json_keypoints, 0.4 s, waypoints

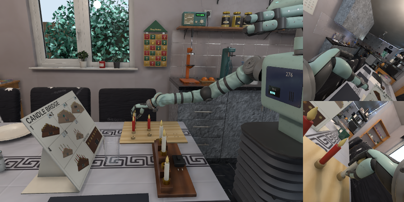R 686 -452 60, 42 -8 -91, 89 -18 42, 12, tips 13 25 105, 21 50 106, 5 50 106. L 457 356 504, 85 -51 -15, -52 -85 -4, 81, tips 13 10 103, 18 -89 104, 3 -89 105. Base. Camera 637 672 464, -5 -96 -26, -100 5 2
{"right": {"points": [635.8, -442.0, 168.8, 671.3, -448.9, 53.2, 700.1, -454.6, 67.0], "thumb": [12.8, 25.4, 104.6], "index": [20.5, 50.3, 105.7], "middle": [5.4, 50.5, 106.1]}, "left": {"points": [354.9, 416.5, 522.3, 430.8, 312.7, 502.4, 482.8, 398.7, 506.5], "thumb": [12.7, 10.3, 103.3], "index": [17.8, -89.0, 104.3], "middle": [3.4, -89.5, 105.3]}, "base": [0.0, 0.0, 0.000]}

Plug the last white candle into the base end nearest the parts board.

{"right": {"points": [636.2, -441.5, 171.6, 677.2, -449.6, 58.6, 695.0, -453.1, 67.1], "thumb": [13.3, 36.0, 100.9], "index": [18.9, 46.1, 104.0], "middle": [5.5, 44.5, 103.2]}, "left": {"points": [355.1, 416.5, 522.2, 431.0, 312.7, 502.3, 483.0, 398.7, 506.4]}}
